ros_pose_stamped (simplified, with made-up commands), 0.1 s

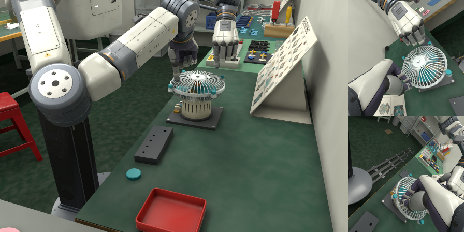R 384 -65 161, -1 -1 -100, -19 98 0, 0, tips 15 37 125, 17 49 125, 7 43 73, -10 41 64, -21 40 58. L 478 64 163, -1 1 -100, -19 98 1, 0, tips 14 -38 125, 17 -49 125, 6 -43 74, -10 -40 65, -21 -39 59. Base. Camera 628 -820 459, -28 83 -48, 95 32 0
right_pose: {position: {x: 0.3840, y: -0.0654, z: 0.1610}, orientation: {x: 0.097, y: -0.995, z: 0.002, w: 0.003}}
right_gripper: {position: 0.0000}
right_thumb: {thumb_x: 0.0146, thumb_y: 0.0373, thumb_z: 0.1249}
right_index: {index_x: 0.0173, index_y: 0.0486, index_z: 0.1247}
right_middle: {middle_x: 0.0065, middle_y: 0.0434, middle_z: 0.0729}
right_ring: {ring_x: -0.0097, ring_y: 0.0408, ring_z: 0.0644}
right_little: {little_x: -0.0211, little_y: 0.0396, little_z: 0.0584}
left_pose: {position: {x: 0.4784, y: 0.0644, z: 0.1631}, orientation: {x: 0.093, y: -0.996, z: -0.004, w: 0.006}}
left_gripper: {position: 0.0000}
left_thumb: {thumb_x: 0.0143, thumb_y: -0.0379, thumb_z: 0.1249}
left_index: {index_x: 0.0170, index_y: -0.0492, index_z: 0.1249}
left_middle: {middle_x: 0.0061, middle_y: -0.0432, middle_z: 0.0740}
left_ring: {ring_x: -0.0099, ring_y: -0.0401, ring_z: 0.0654}
left_little: {little_x: -0.0211, little_y: -0.0387, little_z: 0.0589}
base: {forward: 0.0000, left: 0.0000, turn_left: 0.000}

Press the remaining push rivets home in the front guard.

right_pose: {position: {x: 0.3696, y: -0.0651, z: 0.1553}, orientation: {x: 0.160, y: -0.987, z: 0.002, w: 0.003}}
right_thumb: {thumb_x: 0.0150, thumb_y: 0.0408, thumb_z: 0.1239}
right_index: {index_x: 0.0172, index_y: 0.0504, index_z: 0.1246}
right_middle: {middle_x: 0.0065, middle_y: 0.0435, middle_z: 0.0725}
right_little: {little_x: -0.0205, little_y: 0.0393, little_z: 0.0581}
left_pose: {position: {x: 0.4924, y: 0.0636, z: 0.1563}, orientation: {x: 0.156, y: -0.988, z: -0.004, w: 0.003}}
left_thumb: {thumb_x: 0.0151, thumb_y: -0.0415, thumb_z: 0.1244}
left_index: {index_x: 0.0173, index_y: -0.0507, index_z: 0.1250}
left_middle: {middle_x: 0.0061, middle_y: -0.0432, middle_z: 0.0741}
left_ring: {ring_x: -0.0099, ring_y: -0.0402, ring_z: 0.0659}
left_little: {little_x: -0.0209, little_y: -0.0387, little_z: 0.0588}
